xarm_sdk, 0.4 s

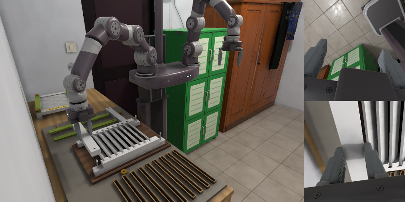R 225 -625 155, 0 0 -100, 0 100 0, 35. L 327 209 354, 0 0 -100, -71 -70 0, 94. Base. Camera 948 -782 592, -75 53 -39, 58 81 -2
right.set_servo_cartesian([224.7, -625.0, 155.2, -180.0, 0.2, -180.0])
right.set_gripper_position(318)
left.set_servo_cartesian([326.7, 209.1, 354.0, 179.9, -0.1, -45.3])
left.set_gripper_position(850)
base.move(0.0, 0.0, 0.0)

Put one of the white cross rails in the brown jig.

right.set_servo_cartesian([223.8, -625.4, 123.3, -180.0, 0.1, -180.0])
right.set_gripper_position(0)
left.set_servo_cartesian([326.8, 208.9, 354.0, 179.9, -0.1, -45.3])
